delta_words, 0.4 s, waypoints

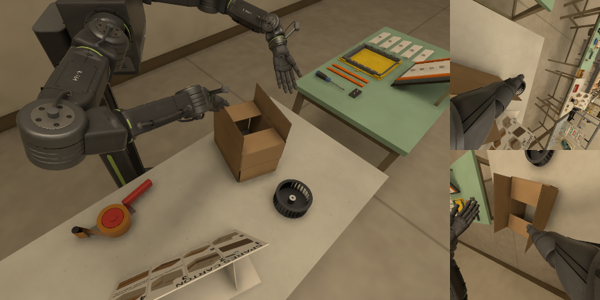R -13 485 645, 11 -5 99, 23 97 2, 24, tips 46 87 62, 22 118 85, 4 129 85, -15 122 82, -34 104 70. L 251 483 734, 14 -13 -98, -29 -95 9, 25, tips 47 -87 63, 23 -121 81, 3 -129 85, -15 -121 82, -33 -101 74. Base. Camera 893, 3 78 62, 100 -4 0

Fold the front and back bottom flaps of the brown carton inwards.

R right 1 down 46 away 2 tipaway 0t500500500i500502497r500500501l500499500 L right 3 down 49 away 5 tipaway 5 cw 1 tipleft 3 close 1t500500500r500499499l500498497 B500500500
